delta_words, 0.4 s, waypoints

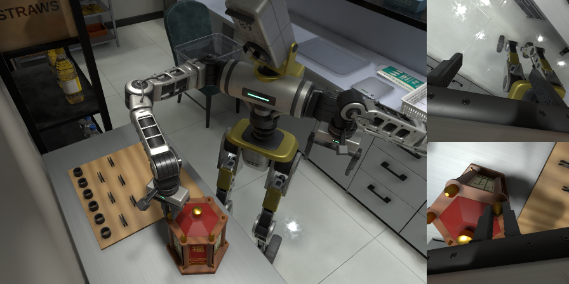R -105 787 520, 0 100 0, -90 0 44, 17. L 349 656 612, 0 100 0, -88 0 48, 110. Base. Camera 1010, 2 69 72, 100 -3 0

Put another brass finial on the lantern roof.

R left 1 down 16 away 1 close 17 L right 0 B500500500
